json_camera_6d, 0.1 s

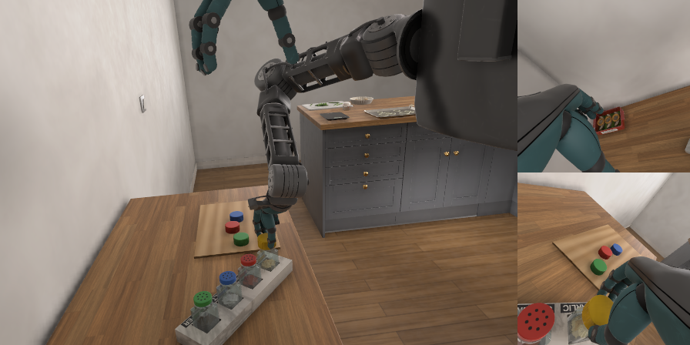R 21 171 910, 6 93 35, -36 -31 88, 38, tips 16 21 124, 25 75 125, 6 75 125, -10 43 56. L -10 -139 426, 6 94 35, 90 -21 39, 96, tips 15 12 123, 21 -106 124, 4 -106 125, -13 -107 122. Base. Camera 591, -6 -94 -35
{"right": {"position": [0.021, 0.171, 0.910], "rotation": [-0.932, 0.179, -0.315, -0.356, -0.307, 0.882], "gripper": 0.038, "thumb": [0.016, 0.021, 0.124], "index": [0.025, 0.075, 0.125], "middle": [0.006, 0.075, 0.125], "ring": [-0.010, 0.043, 0.056]}, "left": {"position": [-0.010, -0.139, 0.426], "rotation": [-0.434, -0.287, 0.854, 0.898, -0.206, 0.388], "gripper": 0.096, "thumb": [0.015, 0.012, 0.123], "index": [0.021, -0.106, 0.124], "middle": [0.004, -0.106, 0.125], "ring": [-0.013, -0.107, 0.122]}, "base": [0.000, 0.000, 0.000]}

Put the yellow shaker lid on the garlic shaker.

{"right": {"position": [0.022, 0.176, 0.912], "rotation": [-0.932, 0.178, -0.315, -0.356, -0.306, 0.883], "gripper": 0.024, "thumb": [0.018, 0.052, 0.114], "index": [0.022, 0.057, 0.121], "middle": [0.006, 0.059, 0.120], "ring": [-0.010, 0.042, 0.056]}, "left": {"position": [-0.010, -0.139, 0.426], "rotation": [-0.434, -0.287, 0.854, 0.898, -0.206, 0.388], "gripper": 0.096, "thumb": [0.015, 0.012, 0.123], "index": [0.021, -0.106, 0.124], "middle": [0.004, -0.106, 0.125], "ring": [-0.013, -0.107, 0.122]}, "base": [0.000, 0.000, 0.000]}
